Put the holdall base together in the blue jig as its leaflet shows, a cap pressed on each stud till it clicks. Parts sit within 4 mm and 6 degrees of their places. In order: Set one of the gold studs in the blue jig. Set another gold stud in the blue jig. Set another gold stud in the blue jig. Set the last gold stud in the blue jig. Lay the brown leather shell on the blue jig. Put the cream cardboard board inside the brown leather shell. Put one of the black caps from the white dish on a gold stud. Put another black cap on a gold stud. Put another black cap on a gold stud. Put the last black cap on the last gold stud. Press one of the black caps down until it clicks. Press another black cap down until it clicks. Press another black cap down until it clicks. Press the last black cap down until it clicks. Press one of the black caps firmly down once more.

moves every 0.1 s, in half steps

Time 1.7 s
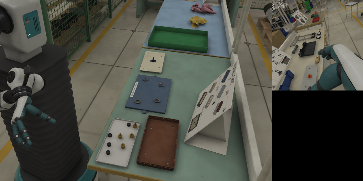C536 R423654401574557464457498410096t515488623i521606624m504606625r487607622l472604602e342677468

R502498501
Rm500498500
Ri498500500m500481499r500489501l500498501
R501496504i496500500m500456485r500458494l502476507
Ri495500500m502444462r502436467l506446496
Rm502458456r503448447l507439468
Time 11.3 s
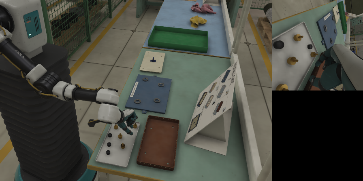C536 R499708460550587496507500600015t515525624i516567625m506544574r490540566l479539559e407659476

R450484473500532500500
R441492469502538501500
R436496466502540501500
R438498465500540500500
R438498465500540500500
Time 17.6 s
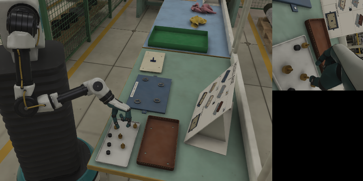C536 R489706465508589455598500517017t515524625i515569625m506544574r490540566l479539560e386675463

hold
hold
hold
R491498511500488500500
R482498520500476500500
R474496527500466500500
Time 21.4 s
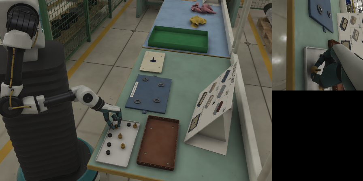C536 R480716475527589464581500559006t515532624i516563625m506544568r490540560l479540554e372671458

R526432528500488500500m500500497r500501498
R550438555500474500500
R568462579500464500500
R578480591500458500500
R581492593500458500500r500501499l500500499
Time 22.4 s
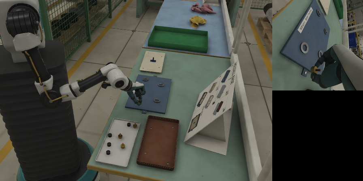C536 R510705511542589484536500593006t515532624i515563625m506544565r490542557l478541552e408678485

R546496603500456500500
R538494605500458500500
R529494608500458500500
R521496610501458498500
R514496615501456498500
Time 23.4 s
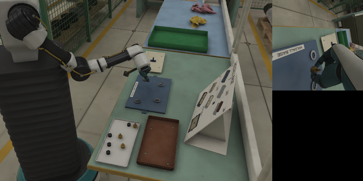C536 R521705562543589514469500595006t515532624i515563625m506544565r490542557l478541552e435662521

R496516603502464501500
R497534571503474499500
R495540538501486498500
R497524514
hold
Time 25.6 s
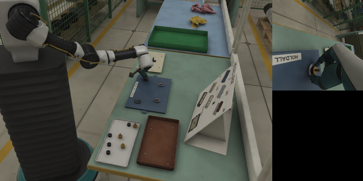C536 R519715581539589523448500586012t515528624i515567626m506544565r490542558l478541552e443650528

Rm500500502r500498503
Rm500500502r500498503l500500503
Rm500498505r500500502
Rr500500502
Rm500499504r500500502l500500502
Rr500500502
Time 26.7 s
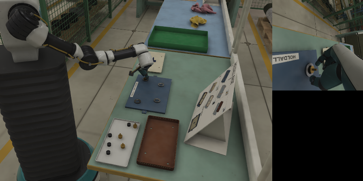C536 R520710579539589523449500586016t515525624i515569626m507543574r490540566l478539559e442652527

R501448432500520500500l501500500
R502470401500528500500
R505486388500532500500
R505496384500534500500
R504498386500534500500
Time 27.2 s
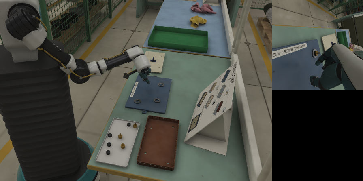C536 R521705555543589514471500596016t515524624i515569626m506543574r491540566l479539559e433664516

R498498387500532500500
R496498388498532499500
R491498388498534499500
R487498388500534500500
R480498388500534500500
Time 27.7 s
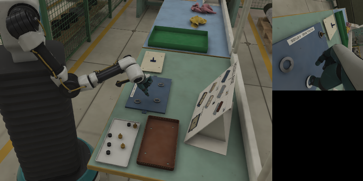C536 R519705527545589501498500600016t515524624i515569626m506543574r491540566l479539559e425673496

R477498389500534500500
R471498392500532500500
R468498393500532500500
R462498395498532499500
R460498395498534499500
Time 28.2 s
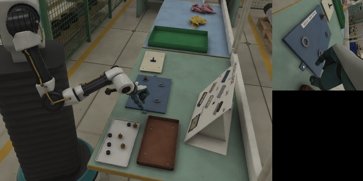C536 R513705503544589490523500597016t515524624i515569626m506543574r491540566l479539559e412675472

R458498394498534499500
R458500394500534500500
R463506406500528500500
R473518430500520500500
R482520458498514499500
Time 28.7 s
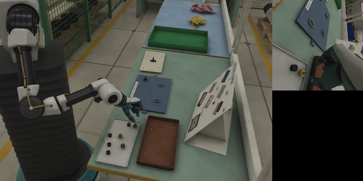C536 R503707478540589480546499589016t515524624i515569626m506543574r491540566l479539559e399666447

R492512482
hold
hold
hold
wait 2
R501500503
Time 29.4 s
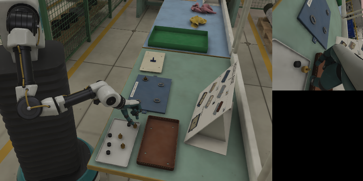C536 R503708477540589478548500588016t515524624i515569626m506543574r491540566l479539559e397665446

R503500504
hold
hold
hold
R499518502
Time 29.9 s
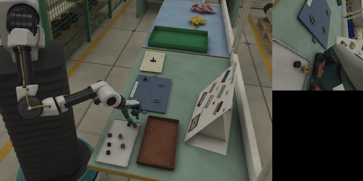C536 R503709477540589478548500588016t515524624i515569626m506543574r491540566l479539559e397666447

R499538502502500501500
R499542502
R501530503
R501516503
hold
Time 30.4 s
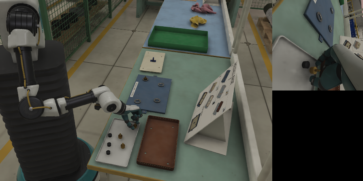C536 R503717477540589479548499588016t515524624i515569626m506543574r491540566l479539559e397668451

hold
Rt500505500i500495500
hold
Rt500505500i500495500
Rt500504500i500494500
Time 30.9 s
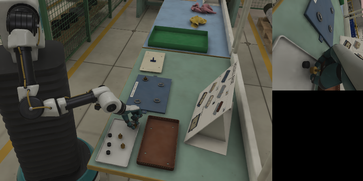C536 R503717477540589479548499588009t515529624i516564626m507543574r491540566l479539559e397669451

Rt500504500i500494500
Rt500504500i500496500
Rt501503499i501496498
Rt501507498i502492497m500500497r500500497l500500498
hold
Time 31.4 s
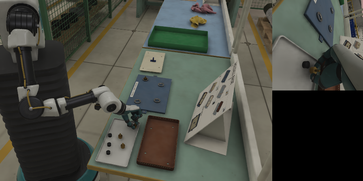C536 R503717477540589479548499588006t515530624i516561625m507543572r491540564l479539558e397669451

Rt500509498i501492498m500500497l500500497
Rm500500497r499500497
Rm500500497l501500498
Rt501507498m500500497r500500497l501501498
hold
R503480504m500500497r500501497l500501498
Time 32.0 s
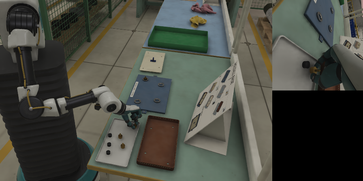C536 R503717477540589479548499588006t515531624i516561626m507543568r490540560l479540555e397669451

R506448510
R520430529498496499500
R542438560500494500500t500508498m500501498r500501499l500501499
R563460585500492500500
R571482599499492502500
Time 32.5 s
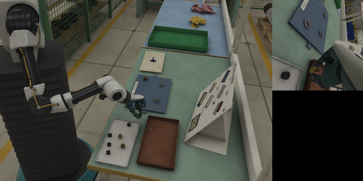C536 R510705486541589480546499589007t515531624i516561626m507544564r490542558l479541553e405672459

R573492604500490500500
R572496606500490500500
R566494608498490499500
R560494611498490499500
R554494612500490500500
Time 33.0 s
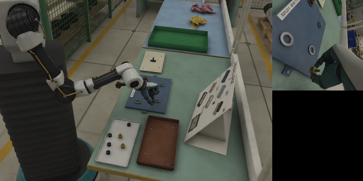C536 R527705511542589482538500592007t515531624i516561626m507545564r490542558l479541553e423674490

R548496616501490498500
R542494619501490498500
R534496620499490497500
R531494622500492500500
R523496623500492500500
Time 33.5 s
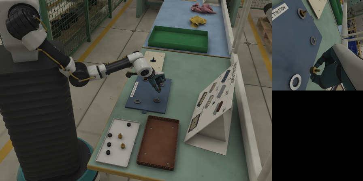C536 R538705540543589486531500595007t515531624i516561626m507545564r490542558l479541553e434665513

R521496624501492498500
R519502623499490497500
R515514604501492498500
R510534572500494500500
R504538539
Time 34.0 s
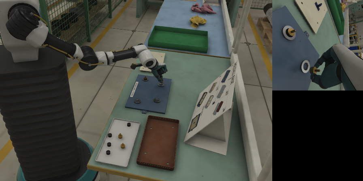C536 R543708566544589489525500597007t515531624i516561626m507545564r490542558l479541553e443651527

R499522513
R498504503501500498500
hold
hold
hold
hold
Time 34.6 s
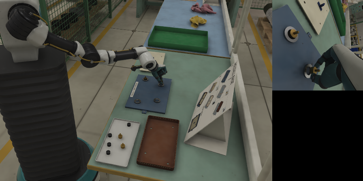C536 R543712568544589489524500597007t515531624i516561626m507545564r490542558l479541553e445649528

hold
hold
R496496500
R496496500
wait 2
R497506501
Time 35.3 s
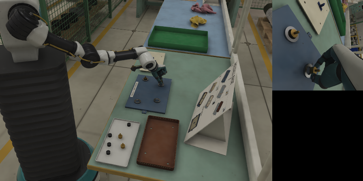C536 R543712567544589489524500597007t515531624i516561626m507545564r490542558l479541553e444650528

R497514501t501506499i500494499
R497514501t500502500i500498500
Rt500499500i500501500
R497498501t500497500i500503500
Rt500495499i500505499
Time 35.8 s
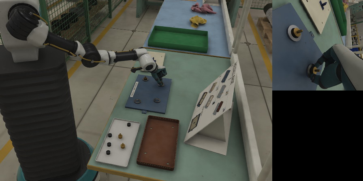C536 R543714567544589489524500597009t515530625i516562626m507544564r490542558l479541553e445649528

Rt500496500
Rt500498500m500500502r500499502l500499501
Rm500499505l500498504
Rm500500506r500497504l500499503
Rm500500503r500499505l500500503
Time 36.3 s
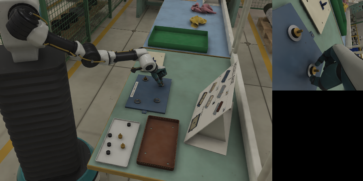C536 R543714567544589489524500597014t515526624i515567625m507544568r490540560l478540555e445649528

Rm500500502l500500503
Rm499500502r500501503l500500502
Rl500500502
Rm500500502r500500502
R497482496t500499500i499502500m500500502
R494454485500502500500m500500502l501499501
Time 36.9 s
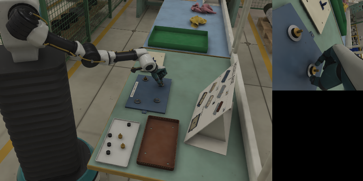C536 R543714567544589489524500597015t515526624i515567625m506544572r490540565l478540559e445649528

R490440460500510500500m500500502
R483450424500520500500t500499500m500500502
R477474398500526500500
R474490385500528500500
R470496385498528499500
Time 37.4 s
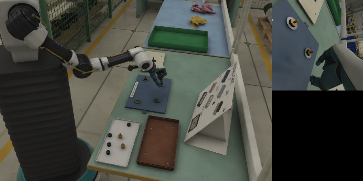C536 R539705549542589483538499592017t515525624i515570625m506543574r490540566l479539560e434662520

R464498387498530499500
R455498391499530502500
R450498392499530502500
R444498396499530502500
R442498399500530500500
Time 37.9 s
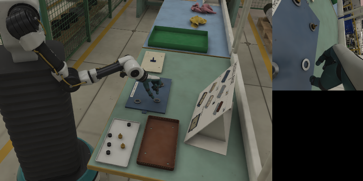C536 R529705522537589473560500580017t515524624i515570625m506543574r490540566l479539560e421673507

R438498402500530500500
R435498402498530499500
R432498403497530501500
R431498402499530502500
R430498404499530502500
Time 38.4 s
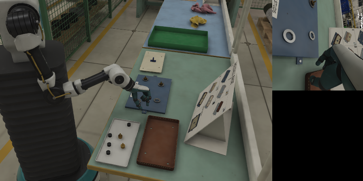C536 R513705498529589465578500563017t515524624i515570625m506543574r490540566l479539560e406679490

R431498405500530500500
R431498405500530500500
R431496405500530500500
R430498404497530501500
R431500402497530501500
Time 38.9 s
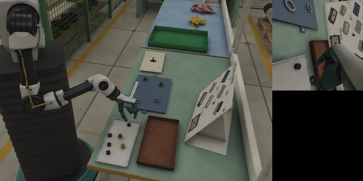C536 R498705477521589460590499545017t515524624i515570625m506543574r490540566l479539560e390676466

R440508414499528502500
R453518435500522500500
R469520460500514500500
hold
R497502496
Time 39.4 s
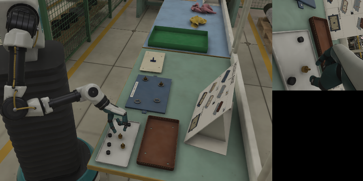C536 R485708460513589457596499528017t515524624i515570625m506543574r490540566l479539560e381667449

hold
hold
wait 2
R501498503
R503498504
hold
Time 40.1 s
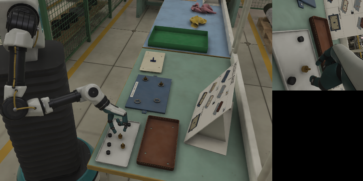C536 R486708460513589457596500528017t515524624i515570625m506543574r490540566l479539560e381667449

hold
hold
R502520501
R503540502
R503546502
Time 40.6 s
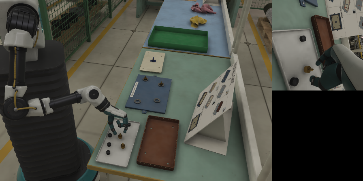C536 R486711460513589457596500528017t515524624i515570625m506543574r490540566l479539560e381669451

R503532504
R501516503
hold
hold
Rt500505500i500495500
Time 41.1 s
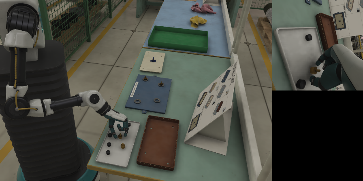C536 R486717460513589457596500528017t515525624i515570625m506543574r490540566l479539560e380671454

hold
Rt500505500i500495500
Rt500505500i500495500
Ri500495500
Rt500504500i501495500
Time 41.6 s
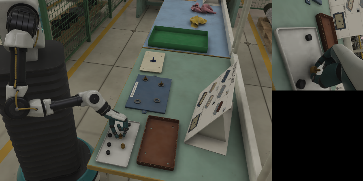C536 R486717460513589457596500528007t515531625i515563626m506544574r490540566l479539560e380671454

Rt500502499i500497499
Rt501507498i501493498m500500498r500501498l500500498
Rm500500497r500500497
Rt501508498i501493498l501500497
Ri501493498m500500497r500500497
Rm500500497r500500497l501500498
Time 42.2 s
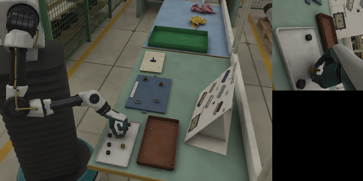C536 R486717460513589457596500528006t515532624i515562625m506544571r491540562l479539556e380671454

Rm500500497l500500498
Rm500500497r500500497l500500498
R500480504497498501500
R502450508497496501500m500500497l500501498
R507434524500488500500m500500497r499501498
R513440546500476500500
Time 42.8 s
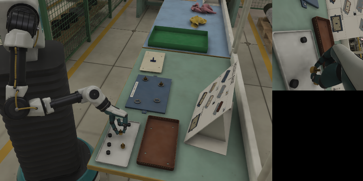C536 R487710461514589457595500531006t515532624i515562625m507544566r491540559l479540553e381669452

R517460564500464500500
R519480572500460500500r500502499l500501499
R520492575500458500500
R522496576502458501500
R523498574502458501500
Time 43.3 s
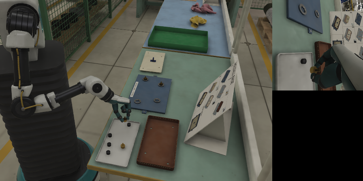C536 R492705478527589463581500559006t515532624i515562625m507544565r490542557l478541552e385674460

R521498573502458501500
R521498573500458500500
R519496572500458500500
R521496573501458498500
R521498573502458501500
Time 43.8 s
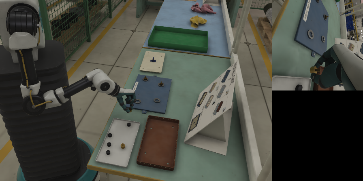C536 R497705493537589473559500581006t515532624i515562625m507544565r490542557l478541552e392678471

R520498571502458501500
R522496572502458501500
R522496572500458500500
R522496572500458500500
R519500572500458500500
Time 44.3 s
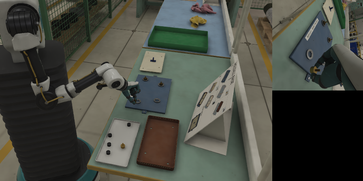C536 R503705512544589488524500597006t515532624i515562625m507544565r490542557l478541552e403679482

R519504572502458501500
R519516561502464501500
R514536544501474498500
R507540524501486498500
R500524512
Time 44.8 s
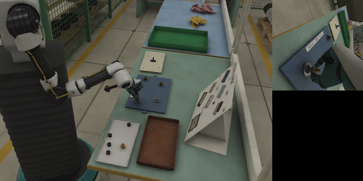C536 R507711525545589501499500600006t515532624i515562625m507544565r490542557l478541552e411678491

R498504503500498500500
hold
hold
R499496502
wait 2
R497494501
hold
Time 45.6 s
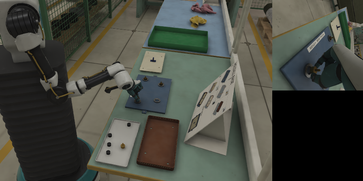C536 R507712526545589501498500600006t515532624i515562625m507544565r490542557l478541552e411678491

R497496501
hold
hold
R499508502
R497518501t501506499i501495499
R497516501t500502500i500498500
